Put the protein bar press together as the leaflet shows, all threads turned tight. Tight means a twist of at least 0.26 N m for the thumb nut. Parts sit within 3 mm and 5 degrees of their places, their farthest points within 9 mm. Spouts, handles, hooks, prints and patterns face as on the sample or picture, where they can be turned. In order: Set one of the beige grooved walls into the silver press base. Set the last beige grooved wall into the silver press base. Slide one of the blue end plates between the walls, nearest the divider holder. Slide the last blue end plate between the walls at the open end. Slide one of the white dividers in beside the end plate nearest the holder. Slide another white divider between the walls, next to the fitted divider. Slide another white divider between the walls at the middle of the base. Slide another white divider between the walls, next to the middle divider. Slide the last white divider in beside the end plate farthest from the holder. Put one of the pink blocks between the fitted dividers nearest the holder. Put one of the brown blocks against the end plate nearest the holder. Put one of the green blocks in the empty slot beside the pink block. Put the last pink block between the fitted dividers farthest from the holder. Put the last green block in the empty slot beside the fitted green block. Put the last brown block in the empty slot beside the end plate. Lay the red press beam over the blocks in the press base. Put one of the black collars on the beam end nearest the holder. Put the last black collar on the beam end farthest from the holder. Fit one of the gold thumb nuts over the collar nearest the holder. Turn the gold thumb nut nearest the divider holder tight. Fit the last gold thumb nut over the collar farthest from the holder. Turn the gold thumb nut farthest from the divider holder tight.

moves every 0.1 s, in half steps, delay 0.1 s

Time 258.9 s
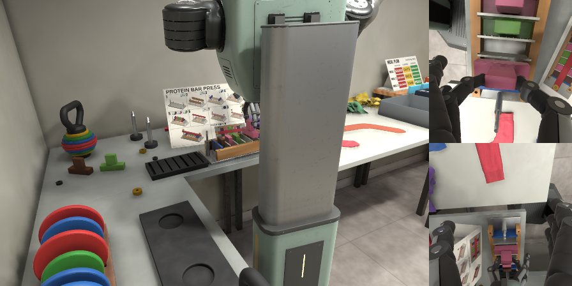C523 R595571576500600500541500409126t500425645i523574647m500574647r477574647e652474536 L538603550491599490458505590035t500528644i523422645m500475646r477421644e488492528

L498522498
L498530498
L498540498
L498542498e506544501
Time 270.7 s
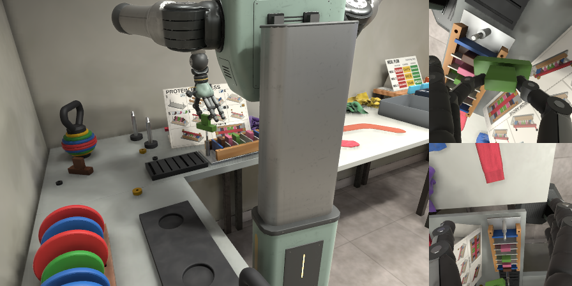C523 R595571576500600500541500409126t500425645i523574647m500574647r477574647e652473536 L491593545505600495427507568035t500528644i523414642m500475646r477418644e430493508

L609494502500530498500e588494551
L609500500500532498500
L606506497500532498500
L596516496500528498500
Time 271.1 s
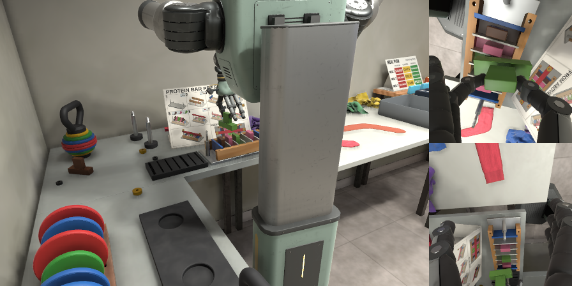C523 R595571576500600500541500409126t500425645i523574647m500574647r477574647e652474535 L515592546504600494445507583035t500528644i523414642m500475646r477418644e449491520

L577530497502524500500
L551536497502516500500
L523534497
L503522496500502498500
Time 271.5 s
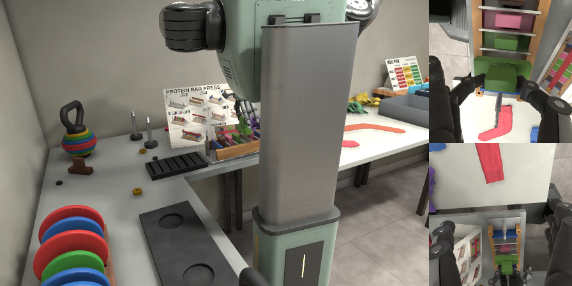C523 R595571576500600500541500409126t500425645i523574647m500574647r477574647e652474535 L530599546503600494458507590035t500528644i523414642m500475646r477418644e465495526

L496510497
L496500497
hold
hold
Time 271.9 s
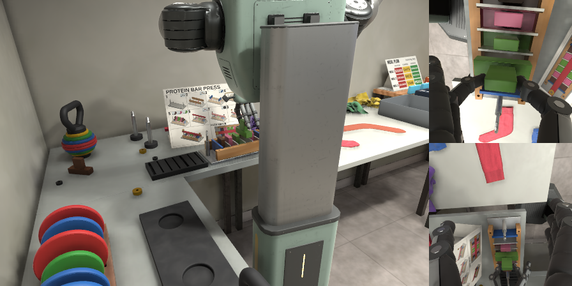C523 R595571576500600500542500409126t500425645i523574647m500574647r477574647e651474535 L530601546503600494458507591035t500528644i523414642m500475646r477418644e466497526

hold
hold
hold
hold
L494498497
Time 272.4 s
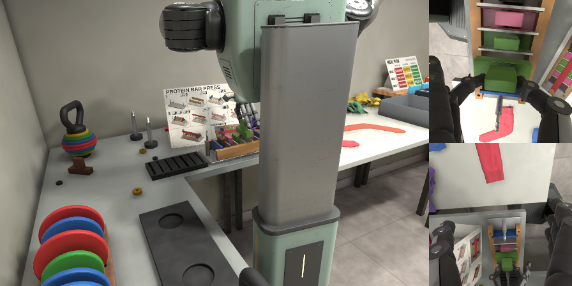C523 R595571576500600500541500409126t500425645i523574647m500574647r477574647e652474535 L530601546503600494458507591035t500528644i523414642m500475646r477418644e466497526

hold
L497498495
hold
hold
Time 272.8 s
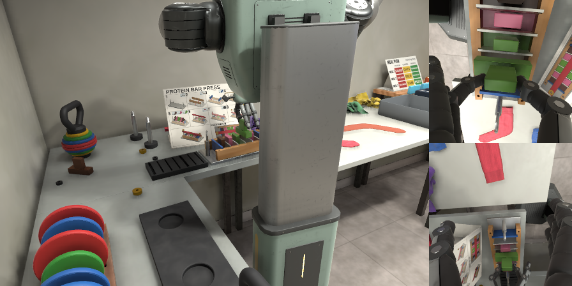C523 R595571576500600500541500409126t500425645i523574647m500574647r477574647e652474535 L530601546503600494458507591035t500528644i523414642m500475646r477418644e465497526

L496506499
L494516501502498502500
L496518499
L499518496
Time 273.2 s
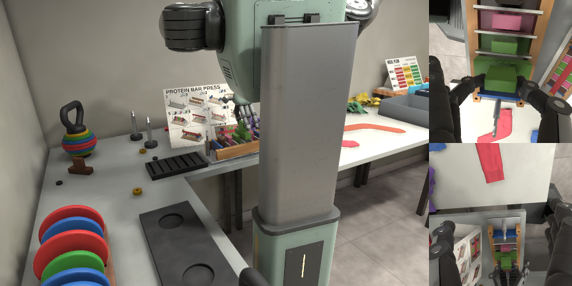C523 R595571576500600500541500409126t500425645i523574647m500574647r477574647e652474535 L529604547502600494458506590035t500528644i523414642m500475646r477418644e465498526

L499522496
L498530498
L498540498e514518502
L498544498e514524502
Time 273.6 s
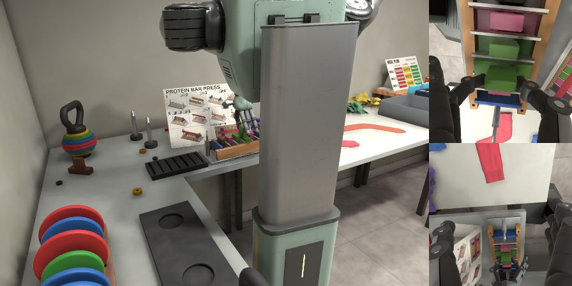C523 R595571576500600500541500409126t500425645i523574647m500574647r477574647e652474535 L529610547502600494458506590035t500528644i523413642m500475646r477418644e466502526

L498536500
L498524498
L498508498
Lt500475491i500498499m500538482
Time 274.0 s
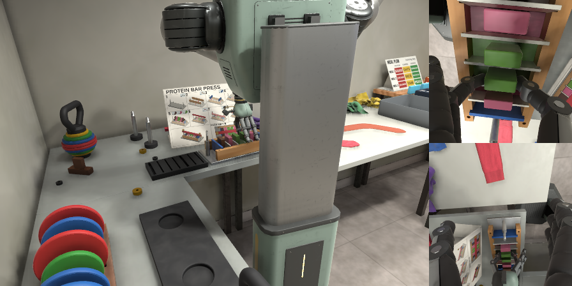C523 R595571576500600500541500409126t500425645i523574647m500574647r477574647e652474535 L529617547502600494458506590035t500528644i523413642m500475646r477418644e468506527

Lt500491498i500499500m500514496
Lt500501500m500500501
Lm500500501
Lt500501500m500501500
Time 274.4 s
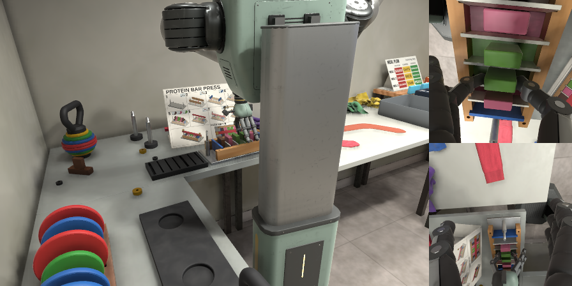C523 R595571576500600500541500409126t500425645i523574647m500574647r477574647e652474535 L529617547502600495458506590039t500529644i523414642m500472647r477418644e468506527

Lt500501500m500501499
Lt500503500m500498499r500499499
Lt500507500i500493495m500493499r500492495
Lt500508500i500494496m500491499r500488492
Lt500505500i500489492m500494500r500487491
Li500492494m500498500r500487491
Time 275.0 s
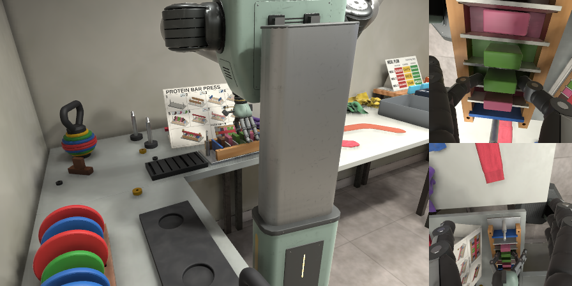C523 R595571576500600500541500409126t500425645i523574647m500574647r477574647e652474535 L529617547502600494458506590050t500535645i523412641m500467646r477412640e468506527

Li500489491r500491493
Lr500494495
Li500492493r500497497
Li500494494r500498498
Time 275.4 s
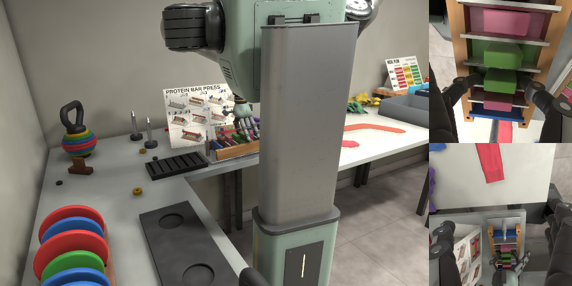C523 R595571576500600500541500409126t500425645i523574647m500574647r477574647e652474535 L529617547502600494458506590054t500537644i523403634m500464646r477400631e468506527

Li500496496
Li500497498
R501498496 L498496498
R512498500 L498486498i500496496
R526498504 L494470497
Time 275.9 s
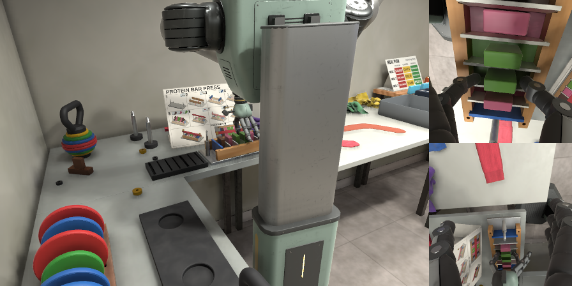C523 R595571576500600500541500409126t500425645i523574647m500574647r477574647e652474535 L529617547502600494458506590054t500537644i523400632m500464646r477398629e468506527

R547498509500504500500 L473454494500496500500
R561498513500506500500 L447442490500492498500
R553496512 L417444486500488498500
R533496507500502498500e509502493 L401454484500484498500
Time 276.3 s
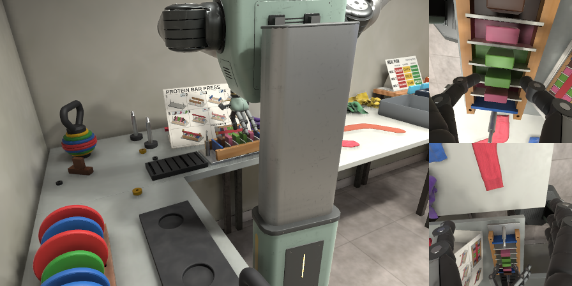C523 R605571579500600500539500408126t500425645i523574647m500574647r477574647e657476532 L523608546503600495455506589054t500537644i523398629m500464646r477398629e461500525

R514498500500502498500e500496500 L393462483500482498500
R502498498 L389466484500482498500
L391472482500484498500e409476442
L394474481502484498500e412478435
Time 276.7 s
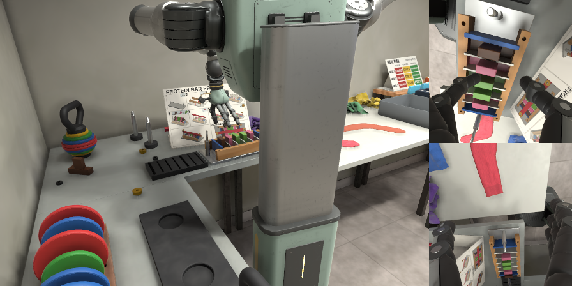C523 R609571580500600500538500408126t500425645i523574647m500574647r477574647e659476530 L501599543505600496444506583054t500537644i523397629m500464646r477398629e439494515

L394482477502482498500e414486427
L391490472500482498500e420494422
L387498470500482498500e425500416
L391504470502482498500e437506418
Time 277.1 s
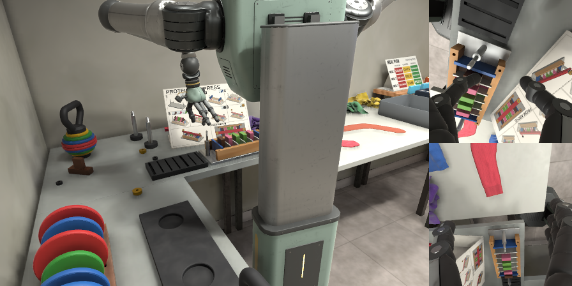C523 R610571580500600500538500408126t500425645i523574647m500574647r477574647e659477530 L478595538507600498434506575054t500537644i523397629m500464646r477398629e420491498

L389506468502482500500e442510415
L391506468500484500500e449508416
L391506470500484498500e459508417
L393506470502484498500e465510418
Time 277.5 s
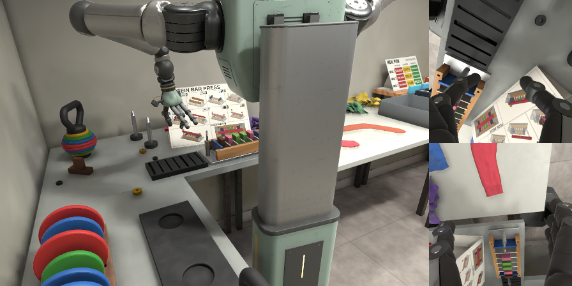C523 R609571580500600500538500408126t500425645i523574647m500574647r477574647e659477530 L454597531509600500425506566054t500537644i523397629m500464646r477398629e406492479

L393506470502484500500e471510423
L391506468502484500500
L391508468502484500500
L391508470502484498500
